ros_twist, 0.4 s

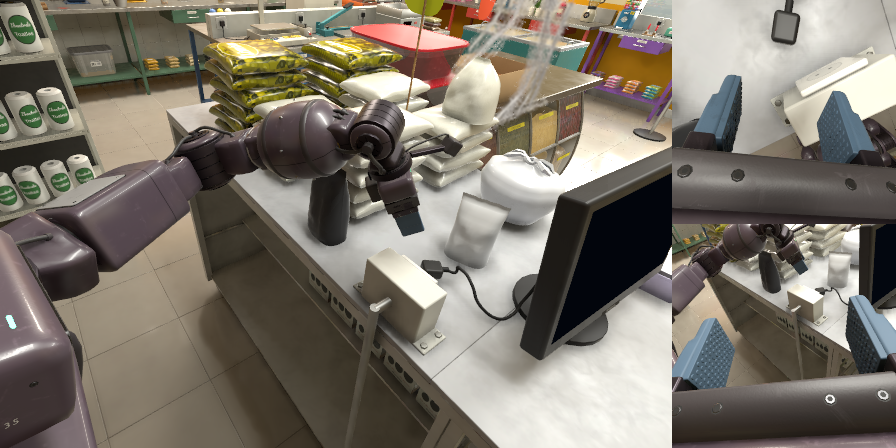R 332 -287 392, 67 74 -7, 75 -66 4, 94. L 719 90 176, 39 -22 -89, -61 -79 -7, 64. Camera 288 -226 548, 51 60 -62, 79 -61 6

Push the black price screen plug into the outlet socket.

right_twist: {linear: {x: 0.000, y: 0.000, z: 0.000}, angular: {x: 0.00, y: 0.00, z: 0.00}}
right_gripper: {position: 0.094}
left_twist: {linear: {x: 0.130, y: -0.095, z: -0.156}, angular: {x: 0.50, y: 0.41, z: 0.08}}
left_gripper: {position: 0.064}
